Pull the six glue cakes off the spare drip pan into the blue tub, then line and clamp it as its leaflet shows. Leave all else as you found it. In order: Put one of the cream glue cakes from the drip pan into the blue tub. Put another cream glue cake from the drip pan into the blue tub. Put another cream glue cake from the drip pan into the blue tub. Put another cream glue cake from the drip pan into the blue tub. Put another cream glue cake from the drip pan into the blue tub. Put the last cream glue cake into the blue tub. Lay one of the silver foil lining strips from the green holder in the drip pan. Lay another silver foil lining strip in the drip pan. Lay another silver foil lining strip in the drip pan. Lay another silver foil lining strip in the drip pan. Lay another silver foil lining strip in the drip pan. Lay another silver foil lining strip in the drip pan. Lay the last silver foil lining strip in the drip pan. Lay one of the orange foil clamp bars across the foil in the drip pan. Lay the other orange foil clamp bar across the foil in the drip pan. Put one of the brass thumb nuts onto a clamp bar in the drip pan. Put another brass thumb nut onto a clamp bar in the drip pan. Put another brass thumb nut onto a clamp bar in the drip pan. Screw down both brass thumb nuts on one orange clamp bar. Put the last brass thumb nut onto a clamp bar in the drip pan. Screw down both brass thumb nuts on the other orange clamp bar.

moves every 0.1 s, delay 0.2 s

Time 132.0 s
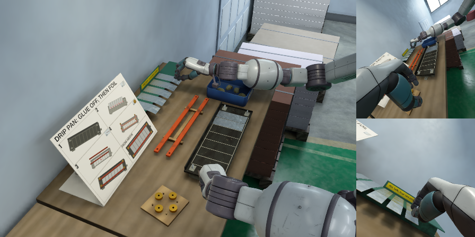C539 R501716602435571529435429529000t521550653i530564654m506563654e667713590 L524698405497598517520517403034t521469653i530415655m506415654e622623316

R530471488t500483501i500518501m500514500e521498516
R528474488t500482500i500520500m500517500e518496515
R517484492m500514500
hold
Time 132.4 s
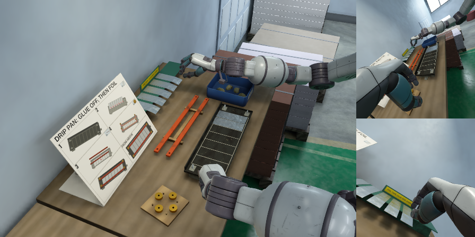C539 R510708598435570529436429529009t521543653i530572655m506572654e673713594 L524698405497598517520517403034t521469653i530415655m506415654e621623316

hold
hold
hold
hold
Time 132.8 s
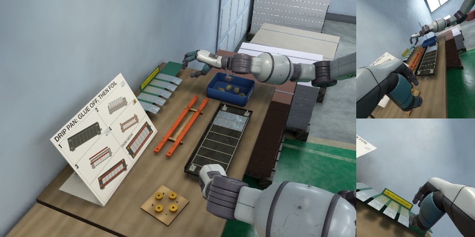C539 R514704596435571529435429529035t521531653i530586655m506586654e676712596 L524698405497598517520517403034t521469653i530415655m506415654e622623316

hold
hold
hold
R491517504
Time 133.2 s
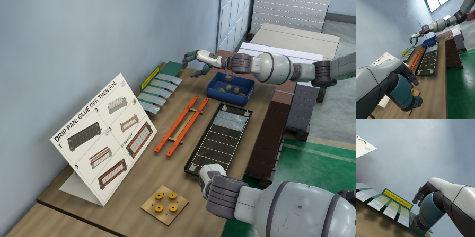C539 R514703596435571529435429529035t521530653i530586655m506586654e676712596 L524698405497598517520517403034t521469653i530415655m506415654e622623316

R482533508
R478540509
R479534510e487506485
R481522508e487501490
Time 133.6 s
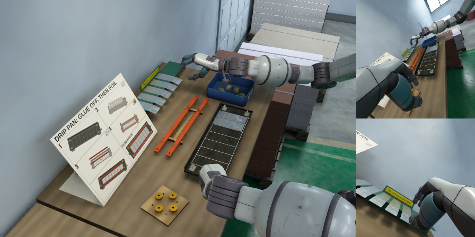C539 R510710598435571528435430529035t521530653i530586655m506586654e674714593 L524698405497599517520517403034t521469653i530415655m506415654e622623316

R484510507e486498493
R485509507e487497494
R485509507t500502500i500498500m500498500e488497495
R490506504t500505500i500495500m500495500e493498498
